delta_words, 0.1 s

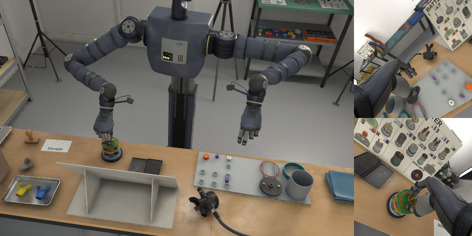R -273 1013 993, 0 100 0, -14 0 -99, 23, tips 15 27 124, 24 65 125, 8 65 125, -10 42 56, -22 41 51. L 289 878 890, 0 100 0, 27 0 96, 31, tips 15 -24 125, 24 -70 126, 6 -70 125, -10 -40 66, -21 -39 59. Base. Camera 1112, 2 66 75, 100 -3 0

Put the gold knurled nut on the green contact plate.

R right 0 open 6t500498500i500503500m499503500r500498505l500498505 L right 0 close 1m500500500r500499500l500500500 B500500500
